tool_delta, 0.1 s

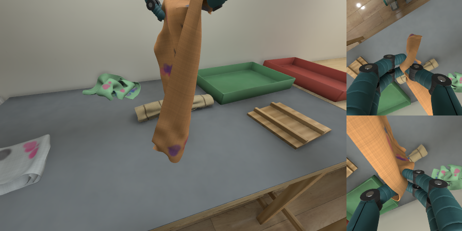R -16 8 335, 0 100 1, -99 0 17, 0, tips 0 -4 146, 12 5 148, -12 4 148. L 35 -12 168, 0 100 1, -97 0 26, 0, tips 0 4 143, 12 -4 146, -12 -4 146. Base. Head -15 38. Camera 275, 0 62 79, 100 0 0

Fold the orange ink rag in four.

R500500500t500524485i500480490m500480490 L500500500500500500500t500484492i500514493m500513493 B500500500
